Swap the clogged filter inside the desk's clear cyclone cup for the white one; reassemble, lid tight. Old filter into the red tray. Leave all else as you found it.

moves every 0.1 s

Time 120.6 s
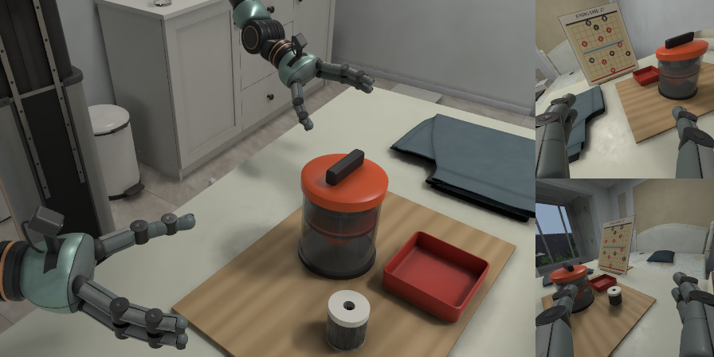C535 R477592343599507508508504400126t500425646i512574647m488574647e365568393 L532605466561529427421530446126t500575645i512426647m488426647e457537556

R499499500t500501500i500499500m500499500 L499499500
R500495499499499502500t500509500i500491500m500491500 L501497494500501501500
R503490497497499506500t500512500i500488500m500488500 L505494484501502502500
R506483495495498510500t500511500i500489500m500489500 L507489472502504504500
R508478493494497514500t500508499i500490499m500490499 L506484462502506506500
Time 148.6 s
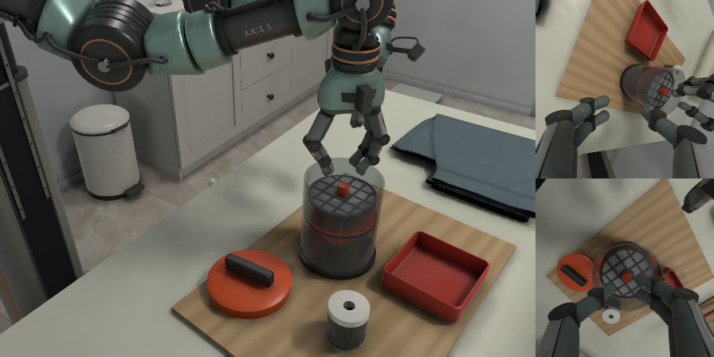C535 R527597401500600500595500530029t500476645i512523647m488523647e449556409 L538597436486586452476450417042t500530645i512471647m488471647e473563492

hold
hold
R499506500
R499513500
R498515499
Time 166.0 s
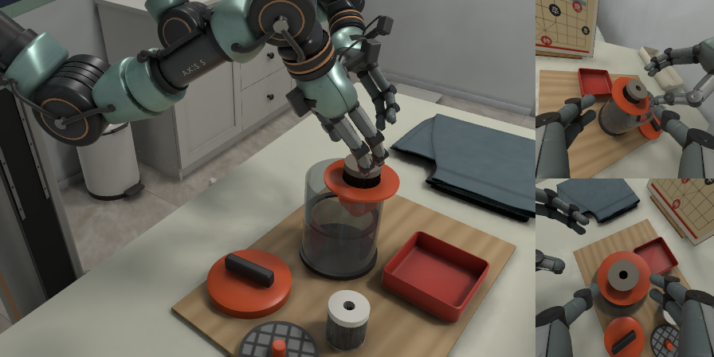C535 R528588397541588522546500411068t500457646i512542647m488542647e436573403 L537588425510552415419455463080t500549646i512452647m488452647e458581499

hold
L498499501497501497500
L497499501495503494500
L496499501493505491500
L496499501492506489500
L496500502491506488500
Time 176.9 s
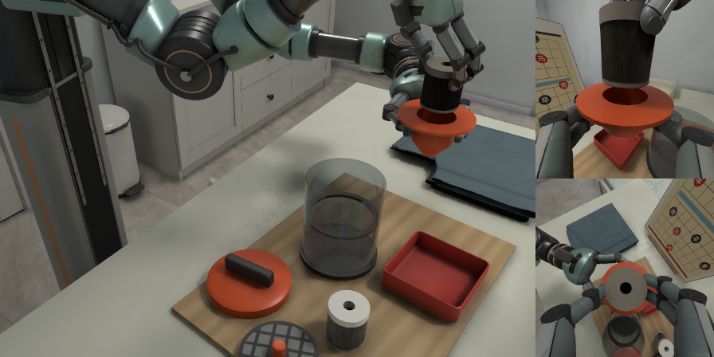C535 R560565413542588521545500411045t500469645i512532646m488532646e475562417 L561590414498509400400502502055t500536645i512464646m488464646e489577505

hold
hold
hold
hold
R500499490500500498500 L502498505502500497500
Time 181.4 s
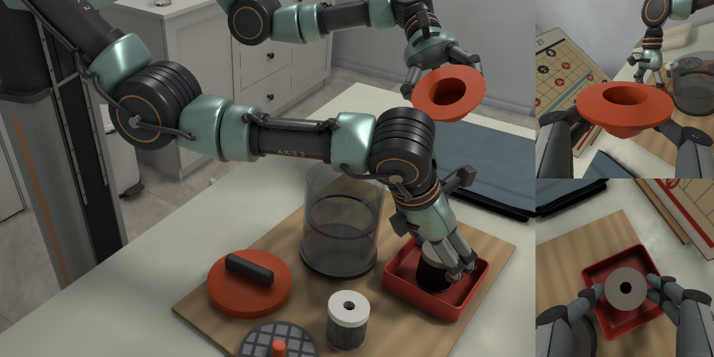C535 R562625385541589521546500411056t500463645i512537647m488536646e462573399 L571587433510538408411545509055t500536645i512464646m488464646e491579512

R499486500t500496500i500503500m500503500
R498475499500499501500t500496500i500504500m500504500
R494472495498495502500t500496500i500504500m500504500
R490475490496489502500
R488482486495485503500
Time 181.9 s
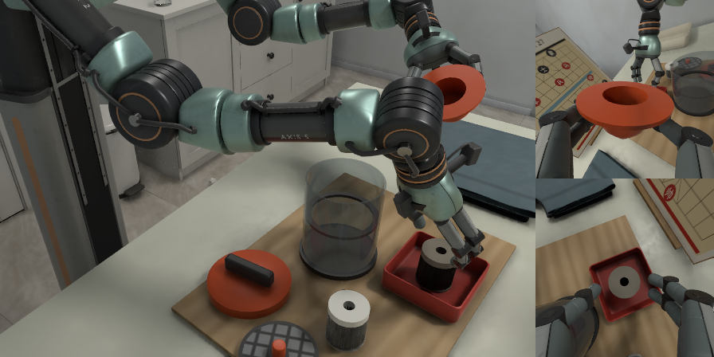C535 R560615383537590522553498415064t500459645i512540647m488540646e463571397 L571587433510538408411545509055t500536645i512464646m488464646e491579512

R486489484494483504500
R485494484493483504500
R485494485493484504500
R485494485493483504500
R485494485494483504500
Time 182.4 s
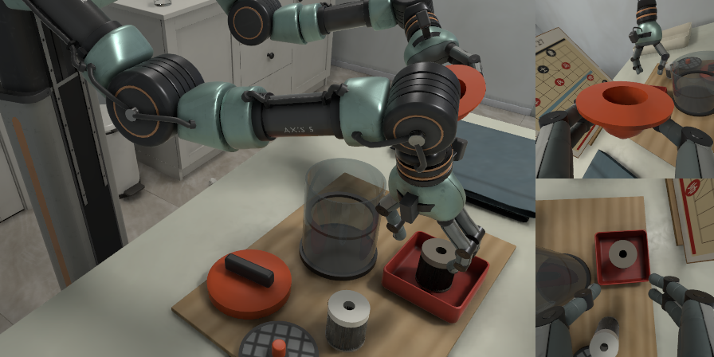C535 R552611374524595520578494437065t500458645i512541646m488541646e465567392 L571587433510538408411545509055t500536645i512464646m488464646e491579512

R483496486494483504500
R481497486493484504500
R479499487493484504500
R477501488493483504500
R474504490494483504500
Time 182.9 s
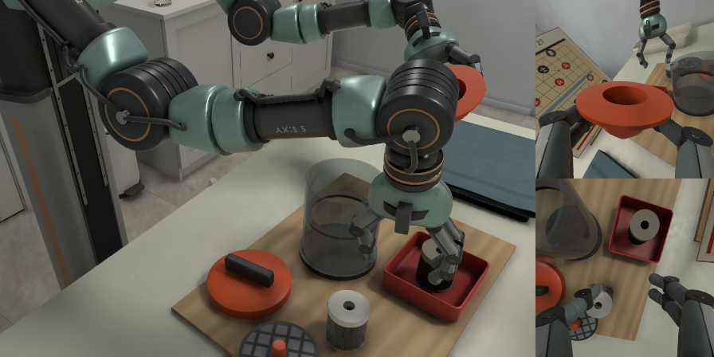C535 R542611366511599513594494466065t500458645i512541646m488541646e463568389 L571587433510538408411545509055t500536645i512464646m488464646e491579512

R471506491494484504500
R470507493494484504500
R473507494494486503500
R479506495496489502500
R485504497497492502500
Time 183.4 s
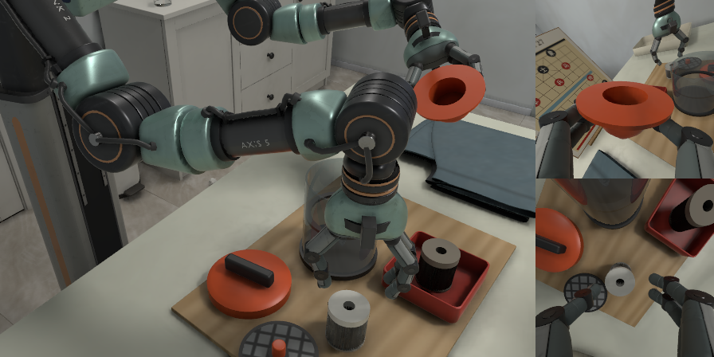C535 R528615361503600505600497493065t500458645i512541646m488541646e454575388 L571587433510538408411545509055t500536645i512464646m488464646e491579512

R491502499
hold
hold
hold
hold
R500504501499498500500
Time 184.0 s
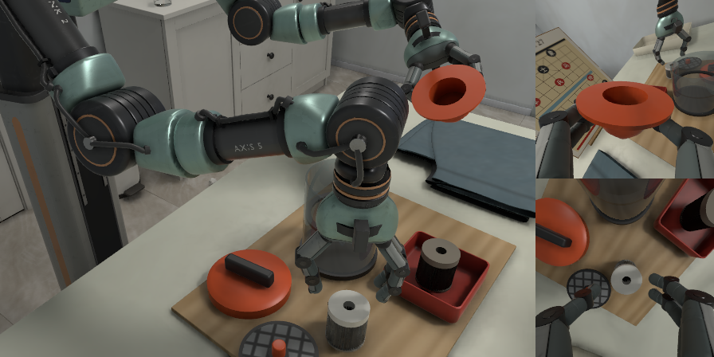C535 R526616361502600503600498497065t500458645i512541646m488541646e452576388 L571587433510538408411545509055t500536645i512464646m488464646e491579512

R500510500499497501500
R500513500499497501500
R500512500498496500500
R499513500498496500500
R499511500498497501500
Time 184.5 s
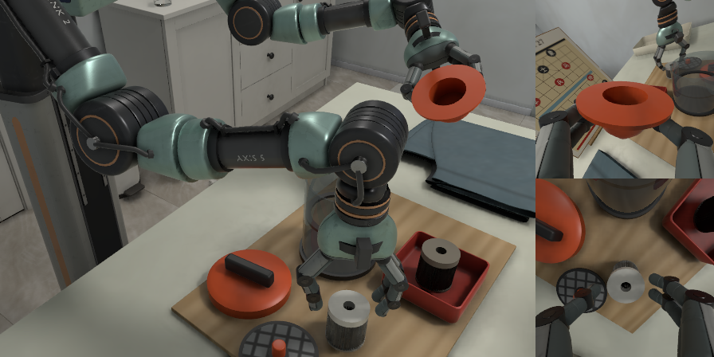C535 R526623360500600500600500503065t500458645i512541646m488541646e453577390 L571587433510538408411545509055t500536645i512464646m488464646e491579512

R499506501
R499501501
R499499501
Rt500504500i500496500m500496500
Rt500505500i500495500m500495500
Rt500505500i500495500m500495500
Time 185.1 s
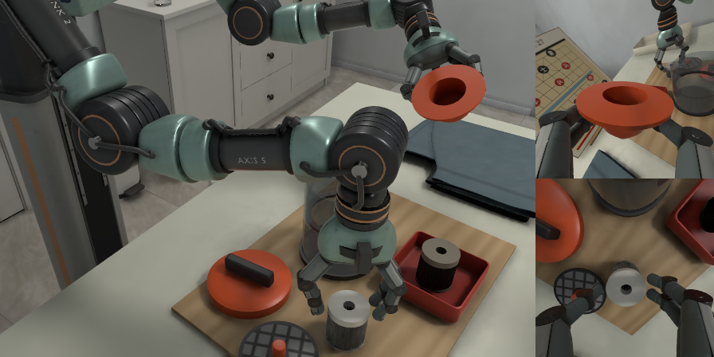C535 R526625360500600500600500504058t500462645i512537647m488537646e453577390 L571587433510538408411545509055t500536645i512464646m488464646e491579512

Rt500505500i500495500m500495500
Rt500505500i500495500m500495500 Lt500468490i500528492m500528494
Rt500505500i500495500m500495500
Rt500505500i500495500m500495500
Rt500499500i500499500m500495500
Rt500506499i500496499m500496499
Rt500519495i500486497m500487497
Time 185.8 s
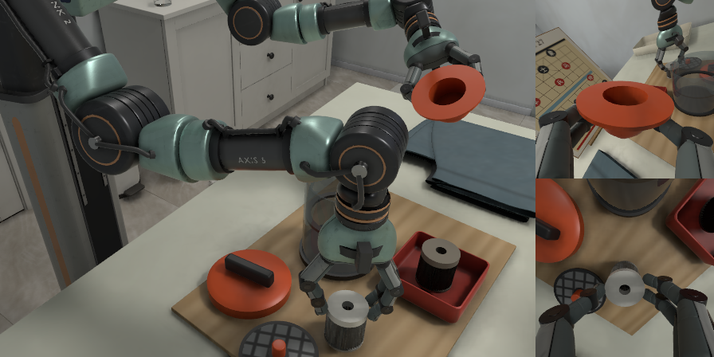C535 R526625360500600500600500504048t500466645i512532647m488531647e453577391 L571587433510538408411545509055t500536645i512464646m488464646e491579512

Rt500531489i500478494m500479494
Rt500532488i500475493m500476493
Rt500532487i500473492m500474492
Rt500531488
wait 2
R499487501500500499500
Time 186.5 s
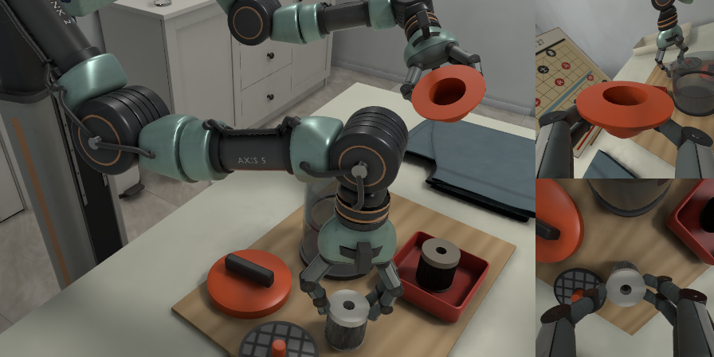C535 R526625360500600500600500504044t500470645i512531646m488530646e453577390 L571587433510538408411545509055t500536645i512464646m488464646e491579512

R500474502501500497500
R502463505501500492500
R503455508501500488500
R503450510502500485500
R505450510502500483500
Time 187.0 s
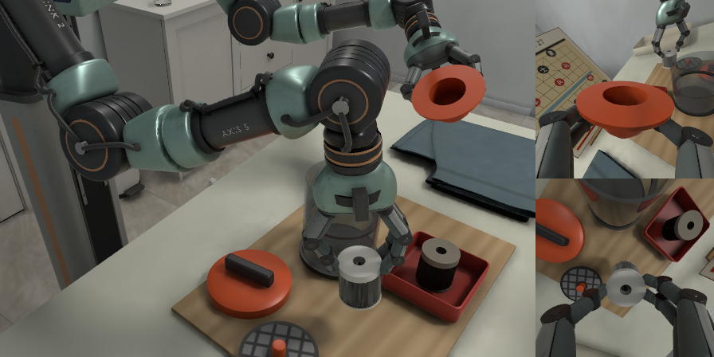C535 R528605363517599502599483504044t500470645i512531646m488530646e449578387 L571587433510538408411545509055t500536645i512464646m488464646e491579512

R506449511502500482500
R507452514503500482500
R510457518503500482500
R514461522503499483500
R518465528504499486500
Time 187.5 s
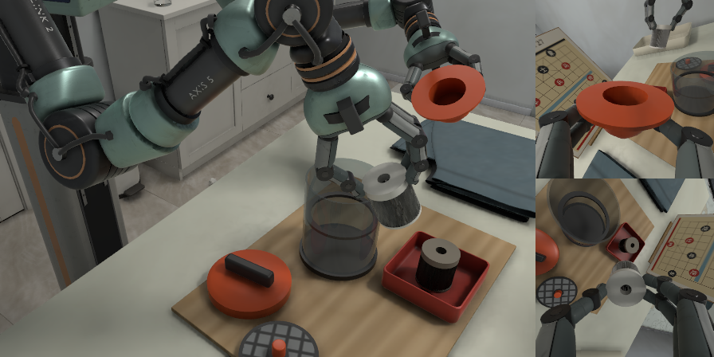C535 R534580372548587506587452503044t500470645i512531646m488530646e445578384 L571587432510538408411545509055t500536645i512464646m488464646e491579512

R522468532506499489500
R524471536508498495500
R524475537509497500500
R522482536508497502500 L498499496
R518490534506498503500 L496499490
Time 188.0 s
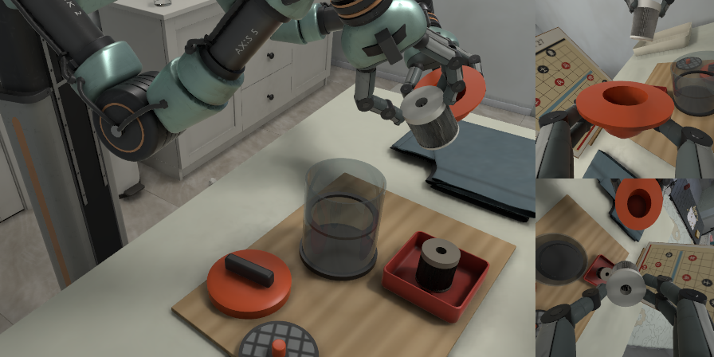C535 R547566391554582520584445498044t500470645i512531646m488530646e460573395 L571587432510538408411545509055t500536645i512464646m488464646e491579512

R516494533505498504500 L495499487500500499500
R515497534505498504500 L495499487
R514500533505498504500 L496499488
R513501532504498504500 L496499489
R511504525503499503500 L496499489
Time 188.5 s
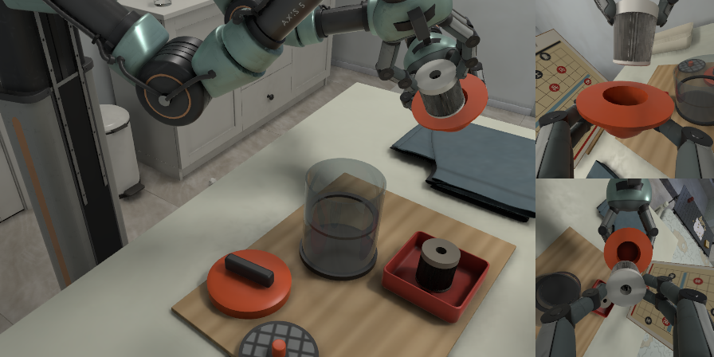C535 R555565409546584529588452497044t500470645i512531646m488530646e470568410 L570587425510538408411545509055t500536645i512464646m488464646e490578507

R508505516 L497500490
R503504507 L497499493
R500501502500500500500
hold
hold
